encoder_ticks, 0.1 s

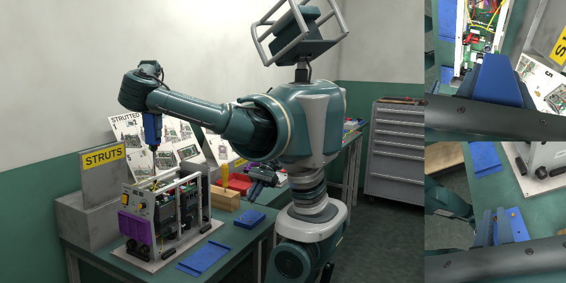R joints 58 65 -111 133 -126 17 -14, 239 -80 911, 6 76 -64, 100 -8 0, 8. L joints 116 42 -101 96 -70 95 -36, 464 197 1193, 1 0 -100, 100 2 1, 44. Torso joints 488. Base. Camera -421 1026 1480, 59 -77 -26, -80 -60 -2
2705,2786,789,3558,613,2243,1894,8,3371,2531,899,3142,1248,3124,1637,44,488,0,0,2048

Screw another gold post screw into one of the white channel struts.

2729,2743,870,3614,599,2343,2005,0,3357,2534,891,3147,1241,3110,1636,34,489,0,0,2048
